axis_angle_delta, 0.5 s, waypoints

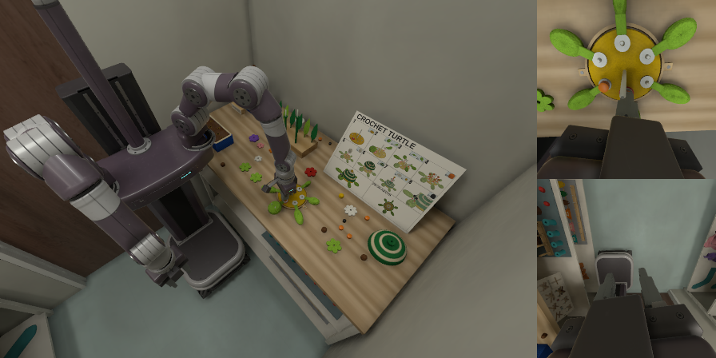R 415 -125 122, 1 0 -100, 18 -98 0, 44. L 380 350 41, 1 0 -100, 97 -26 1, 0. Base. Camera 778 -29 876, -49 37 -79, 65 76 -4

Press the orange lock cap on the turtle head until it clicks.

right position: -0.1 -0.1 0.0
left position: 0.0 0.0 -1.3; rotation: 0.58 -0.82 -0.06 0.1
base: 0.0 0.0 0.0
